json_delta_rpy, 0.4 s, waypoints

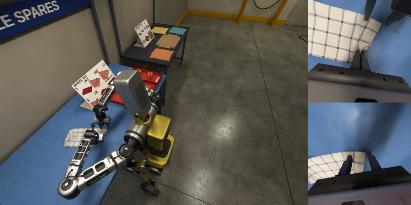R 376 45 31, 2 9 -100, -91 -41 -5, 45. L 356 150 24, 21 -28 -94, -91 -41 -8, 4. Base. Camera -219 475 1005, 25 -63 -74, -93 -37 0

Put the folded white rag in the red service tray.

{"right": {"position": {"x": -2.6, "y": 0.6, "z": -18.9}, "rotation": {"roll": 0.0, "pitch": 0.0, "yaw": 0.2}}, "left": {"position": {"x": 0.0, "y": -0.1, "z": -0.1}, "grip": 0.04}, "base": {"forward": 0.1, "left": 0.0, "turn_left": 0.0}}
